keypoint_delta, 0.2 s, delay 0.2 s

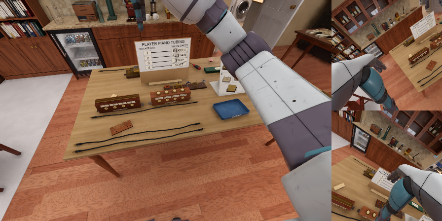R -109 162 643, 0 100 0, -14 0 99, 119, tips 21 -14 152, 30 130 154, 6 130 155. L -652 130 159, 0 100 0, 14 0 -99, 119, tips 21 14 152, 30 -130 154, 6 -130 154. Base. Head -8 50. Camera 1502, 0 77 64, 100 0 0

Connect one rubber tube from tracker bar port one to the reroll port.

R500500500 L500500500496500533505500467i493500499m502576445 B500500500
